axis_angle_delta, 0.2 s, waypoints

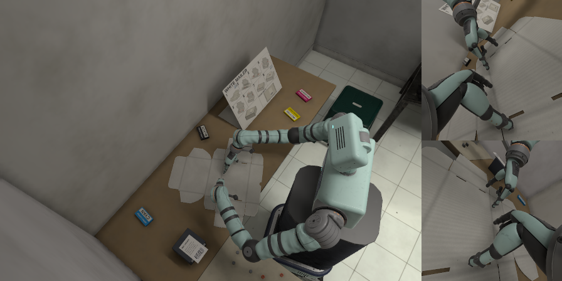R 513 -65 31, 0 0 -100, 40 91 0, 58, tips 18 -8 103, 12 90 104, 5 37 62. L 513 76 29, 0 0 -100, -41 91 0, 54, tips 13 10 103, 12 -77 106, 5 -37 62. Base. Camera 260 633 1542, 24 -46 -86, -93 -36 -6

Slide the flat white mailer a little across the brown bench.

right position: -0.2 -0.1 0.2; rotation: -0.01 0.20 -0.98 0.4; gripper: 6.0; thumb: -0.4 -0.2 0.0; index: 0.0 -0.1 0.1; middle: 0.0 0.0 0.0
left position: -0.2 0.0 0.3; rotation: 0.90 0.19 0.39 0.3; gripper: 5.8; thumb: 0.0 0.0 0.0; index: 0.1 -1.2 -0.3; middle: 0.0 0.0 0.0
base: 0.0 0.0 0.0
